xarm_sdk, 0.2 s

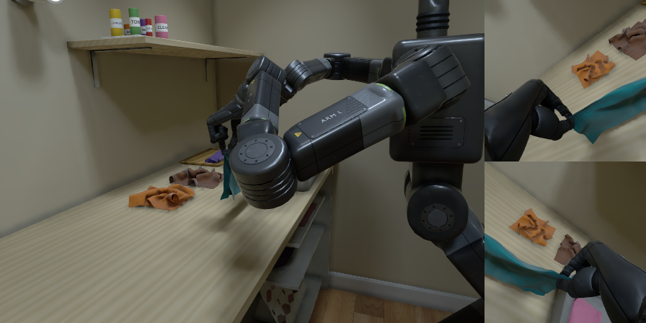R 464 -119 1002, 9 5 -99, 100 -1 9, 0, tips 15 38 125, 17 52 126, 7 45 63, -10 43 56, -22 42 51. L 464 121 1003, 8 -6 -99, -100 0 -8, 0, tips 15 -36 125, 17 -49 125, 6 -45 63, -10 -43 56, -22 -42 51. Base. Camera 84 926 1191, 37 -90 -24, -93 -38 -2
right.set_servo_cartesian([463.7, -119.0, 1002.0, 174.8, -3.1, 89.7])
right.set_gripper_position(0)
right.move_thumb(15.3, 38.2, 125.4)
right.move_index(16.7, 52.2, 125.9)
right.move_middle(6.6, 44.9, 62.7)
right.move_ring(-10.5, 42.8, 55.8)
right.move_little(-22.0, 41.5, 50.8)
left.set_servo_cartesian([463.7, 121.3, 1003.2, -175.2, -3.2, -90.3])
left.set_gripper_position(0)
left.move_thumb(15.5, -35.8, 124.7)
left.move_index(16.9, -49.4, 125.0)
left.move_middle(6.5, -45.0, 62.5)
left.move_ring(-10.0, -42.6, 55.7)
left.move_little(-21.9, -42.0, 51.0)
base.move(0.0, 0.0, 0.0)

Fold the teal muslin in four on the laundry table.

right.set_servo_cartesian([458.7, -118.9, 1000.4, 175.0, -3.1, 89.7])
right.move_thumb(18.8, 71.1, 110.6)
right.move_index(22.7, 20.1, 108.8)
right.move_middle(6.6, 44.1, 63.2)
right.move_ring(-9.8, 42.6, 55.9)
right.move_little(-21.3, 40.7, 51.5)
left.set_servo_cartesian([457.8, 121.4, 1001.6, -175.2, -3.2, -90.3])
left.move_thumb(18.4, -66.4, 111.0)
left.move_index(22.8, -20.9, 109.2)
left.move_middle(6.5, -45.1, 62.4)
left.move_ring(-10.5, -42.1, 56.2)
left.move_little(-21.4, -41.7, 51.4)
